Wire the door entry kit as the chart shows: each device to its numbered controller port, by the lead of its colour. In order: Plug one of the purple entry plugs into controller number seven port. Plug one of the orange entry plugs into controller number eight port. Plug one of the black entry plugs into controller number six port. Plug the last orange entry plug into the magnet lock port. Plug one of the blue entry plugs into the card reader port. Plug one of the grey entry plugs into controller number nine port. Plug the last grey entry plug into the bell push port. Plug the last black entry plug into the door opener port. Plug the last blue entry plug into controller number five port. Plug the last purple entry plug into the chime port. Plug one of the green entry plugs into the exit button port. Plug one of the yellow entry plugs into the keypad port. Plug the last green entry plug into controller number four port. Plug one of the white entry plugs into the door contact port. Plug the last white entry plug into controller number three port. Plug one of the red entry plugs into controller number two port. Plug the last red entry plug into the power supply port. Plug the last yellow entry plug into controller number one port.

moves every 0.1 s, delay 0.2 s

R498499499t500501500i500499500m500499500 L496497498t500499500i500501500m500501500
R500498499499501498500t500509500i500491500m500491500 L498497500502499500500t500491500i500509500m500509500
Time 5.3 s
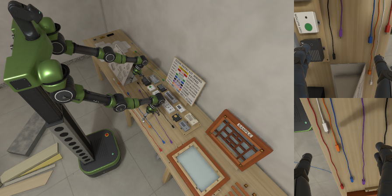C551 R507805444500600500591500541126t500425646i512574647m488574647e448719418 L473794549500600500409500459126t500575645i512426647m488426647e418698525

R503497499497503495500t500512500i500488500m500488500 L500497503505497499500t500488500i500512500m500512500e497507497
R505495499494505492500t500511499i500489499m500489499 L504496507510494498500t500489500i500511500m500511500
R508493498492507489500t500510499i500490499m500490499 L506495510513492497500t500489500i500511500m500511500
R509490497490509486500t500511500i500489500m500489500 L508492513516490496500t500489500i500511500m500511500
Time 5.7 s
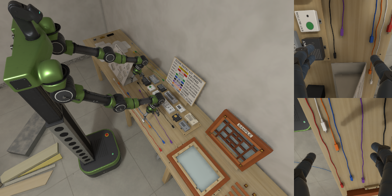C551 R508804444504600497592497538108t500437646i512562647m488562647e447720418 L474794551500600505410503457109t500564646i512438647m488438647e417700524

R510488497489511484500t500512500i500488500m500488500 L510491514518489495500t500489500i500511500m500511500
R510485498490512482500t500512500i500488500m500488500 L511489514520487494500t500489500i500511500m500511500
R510483498490513481500t500512500i500488500m500488500 L511487514520486494500t500489500i500511500m500511500
R509481497491513481500t500512500i500488500m500488500 L509485513519485493500t500489500i500511500m500511500
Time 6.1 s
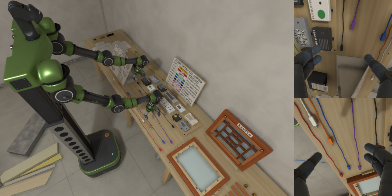C551 R512801443520597484595485528080t500451645i512548647m488548647e442723419 L478791556504597525416516448082t500550646i512451647m488451647e414707521

R507480497491513481500t500512500i500488500m500488500 L509482512519485492500t500489500i500511500m500511500
R505478497492514481500t500512500i500488500m500488500 L507482510518485492500t500489500i500512500m500512500
R503477498493514480500t500512500i500488500m500488500 L507480509518485491500t500488500i500512500m500512500
R501476498494515480500t500512500i500488500m500488500 L505479508517484490500t500488500i500512500m500512500
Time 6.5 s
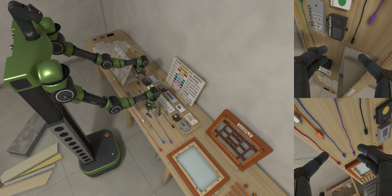C551 R516794442537588470593467516051t500465646i512534647m488534647e437727419 L482786561505589546428535440055t500537646i512464647m488464647e411711517

R499475497495515480500i500492500m500492500 L504478506517484490500t500487500i500513500m500513500
R497474497496515481500t500508498i500494499m500494499 L501477505516484489500t500495499i500504499m500504499
R496473497497516481500t500503500i500497500m500497500 L501476503515483489500t500486495i500511497m500511497
R494472497498516481500t500506498i500495499m500495499 L499476502514483488500t500495499i500504499m500504499
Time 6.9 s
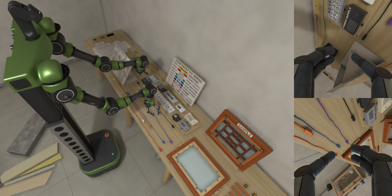C551 R516786441549576457585447503028t500477645i512523646m488523646e431731419 L484779564504578563445555437028t500523646i512478647m488478647e408716513

R492472497499516480500t500515494i500488496m500488496 L498476500514483487500t500488496i500510497m500510497
R489472496500516480500t500503499i500497499m500497499 L495476499513483487500t500504502i500498501m500498501
R487472496501516481500t500509497i500492498m500492498 L494475498512483486500t500496499i500504499m500504499
R486472495501516481500t500492504i500505503m500505503 L493475496511483486500t500506503i500496502m500496502
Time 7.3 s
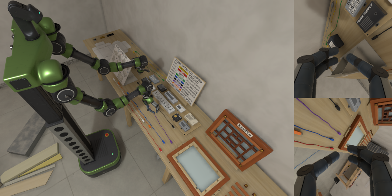C551 R515776440556563446570429489009t500488641i512514644m488514644e425734418 L483771565501566575467571438012t500514643i512485645m488485645e405720510

R485472496502516481500 L492476495511483486500
R483473495503516481500 L491476494510483485500
R482473495504517482500 L490476493510483484500
R480474495505517482500i500501500m500501500 L488476491509483484500t500501500
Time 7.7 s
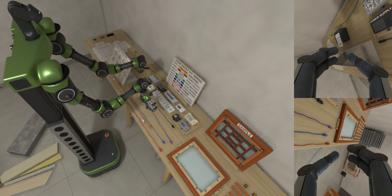C551 R510767438557552437550417476020t500481645i512518647m488518647e419737416 L481763564495557582492582443020t500519646i512482646m488482646e401724507

R479474495506517482500 L487477490508483484500
R478475494506516482500 L486478490507483484500
R477475494507516482500 L485478489507483483500
R476477493508516483500 L485479488506483482500
